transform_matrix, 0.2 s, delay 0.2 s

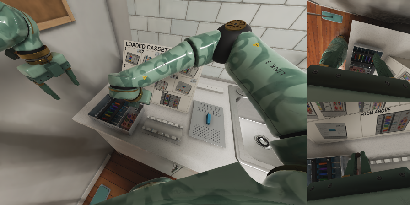R 460 -35 101, 44 -24 -87, -48 -88 0, 11. L 509 253 191, 0 1 -100, 82 -57 -1, 78. Base. Head -13 50. Camera 138 -17 468, 63 -14 -77, -22 -97 0
right matrix: 0.763 -0.476 0.438 0.460 -0.411 -0.880 -0.240 -0.035 0.500 0.003 -0.866 0.101; gripper: 0.011
left matrix: 0.571 0.821 -0.003 0.509 0.821 -0.571 0.010 0.253 0.007 -0.008 -1.000 0.191; gripper: 0.078
base: 0.000 0.000 0.000
head: -0.225 0.874

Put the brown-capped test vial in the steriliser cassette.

right matrix: 0.717 -0.561 0.413 0.467 -0.489 -0.828 -0.275 0.008 0.496 -0.005 -0.868 0.093; gripper: 0.009
left matrix: 0.571 0.821 -0.003 0.509 0.821 -0.571 0.009 0.253 0.006 -0.008 -1.000 0.191
head: -0.223 0.874
